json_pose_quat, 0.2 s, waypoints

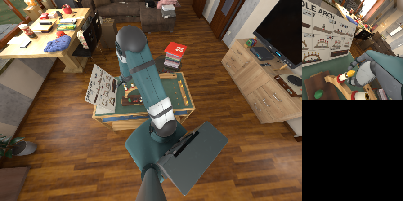R 575 -42 1002, 0 0 -100, 99 -11 0, 9, tips 7 29 124, 23 62 125, 7 45 69. Base. Camera -9 131 1709, 38 -31 -87, -63 -77 0
{"arm": {"position": [0.575, -0.042, 1.002], "rotation": [0.000, -0.746, -0.666, -0.001], "gripper": 0.009, "thumb": [0.007, 0.029, 0.124], "index": [0.023, 0.062, 0.125], "middle": [0.007, 0.045, 0.069]}, "base": [0.000, 0.000, 0.000]}

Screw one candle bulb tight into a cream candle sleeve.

{"arm": {"position": [0.576, -0.042, 1.003], "gripper": 0.000, "thumb": [0.004, 0.038, 0.123], "index": [0.027, 0.054, 0.124], "middle": [0.007, 0.045, 0.068]}}
